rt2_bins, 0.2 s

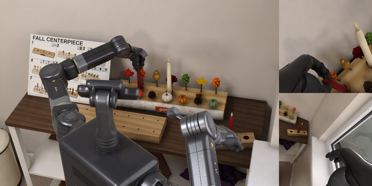R 187 -261 460, 0 0 -100, 100 0 0, 96, tips 15 -12 123, 21 106 124, 4 106 125, -13 107 122, -28 104 102. L 572 478 196, 8 3 -100, -94 -33 -9, 8, tips 14 -34 124, 24 -55 125, 6 -60 125, -10 -43 56, -22 -42 51. Base. Camera -560 -802 1446, 51 58 -63, 72 -69 -6

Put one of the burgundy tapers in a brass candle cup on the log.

0 128 128 128 128 128 128 0 128 128 128 128 128 128 128 128 128 128 128 128 128 128 128 128 129 124 128 128 128 255 128 128 128 128 128 128 128 128 128 128 128 128 128 128 128 128 128 128
